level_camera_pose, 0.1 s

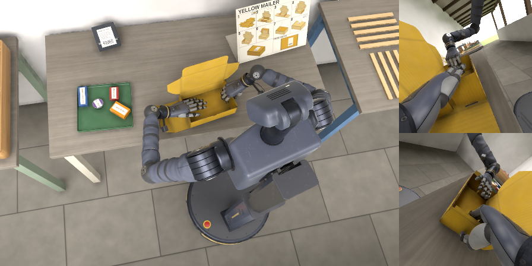R 255 1506 745, -5 100 -1, -93 -5 -36, 10, tips 15 38 121, 21 63 124, 4 63 124, -12 64 120, -28 64 109. L 52 1523 647, 50 86 -1, -79 46 -42, 30, tips 55 -104 75, 27 -143 97, 4 -153 102, -18 -145 97, -39 -121 87. Base. Camera 1534, 6 94 35, 100 -6 0
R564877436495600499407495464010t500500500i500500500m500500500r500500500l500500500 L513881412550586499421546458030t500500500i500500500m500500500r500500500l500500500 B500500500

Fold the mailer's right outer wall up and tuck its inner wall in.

R564880437496600499407496464000t502515494i499486495m501492497r500498500 L513877411552585496422545457030t501501501m500501501l500499499
